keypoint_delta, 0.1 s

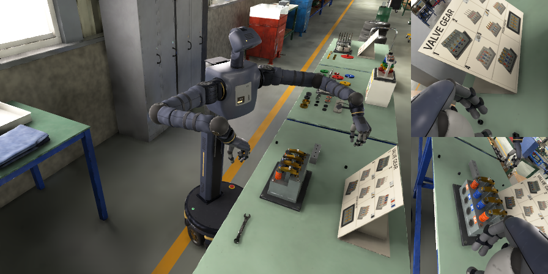R 153 735 1015, 0 100 0, 91 0 43, 24, tips 15 27 124, 23 66 126, 7 66 126, -10 40 66, -21 39 59. L 797 802 1283, 0 100 0, -19 0 98, 22, tips 15 -28 124, 23 -65 125, 6 -66 125, -10 -40 66, -22 -39 59. Base. Camera 1823, 1 53 85, 100 -3 0

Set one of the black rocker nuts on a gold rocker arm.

R500500500505500502497500498t500500500i500500500m500500500r500500500l500501500 L501540501499500504500500495t500500500i500500500m500500500r500500500l500500499 B500500500
